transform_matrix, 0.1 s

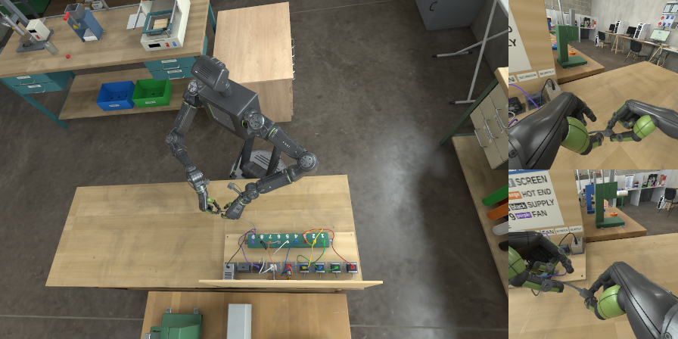R 484 230 105, -21 62 -76, 96 28 -3, 0, tips 15 36 124, 16 57 126, 7 45 63, -10 43 56, -22 42 51. L 470 281 152, 22 -64 -74, -95 -32 0, 12, tips 15 -27 124, 15 -66 125, 7 -43 74, -10 -40 66, -22 -39 60. Base. Camera 584 828 1492, -26 -38 -89, -61 78 -15
right matrix: -0.195 0.959 -0.205 0.484 0.736 0.282 0.616 0.230 0.648 -0.031 -0.761 0.105; gripper: 0.000; thumb: 0.015 0.036 0.124; index: 0.016 0.057 0.126; middle: 0.007 0.045 0.063; ring: -0.010 0.043 0.056; little: -0.022 0.042 0.051
left matrix: 0.239 -0.946 0.217 0.470 -0.701 -0.323 -0.635 0.281 0.671 0.000 -0.741 0.152; gripper: 0.012; thumb: 0.015 -0.027 0.124; index: 0.015 -0.066 0.125; middle: 0.007 -0.043 0.074; ring: -0.010 -0.040 0.066; little: -0.022 -0.039 0.060
base: 0.000 0.000 0.000

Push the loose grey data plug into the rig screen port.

right matrix: -0.188 0.960 -0.207 0.484 0.727 0.278 0.629 0.232 0.661 -0.032 -0.750 0.107; thumb: 0.018 0.057 0.116; index: 0.020 0.035 0.116; middle: 0.006 0.045 0.063; little: -0.021 0.041 0.051
left matrix: 0.261 -0.941 0.216 0.474 -0.685 -0.338 -0.646 0.268 0.681 0.020 -0.732 0.139; gripper: 0.013; thumb: 0.015 -0.027 0.125; middle: 0.006 -0.044 0.073; little: -0.021 -0.039 0.059
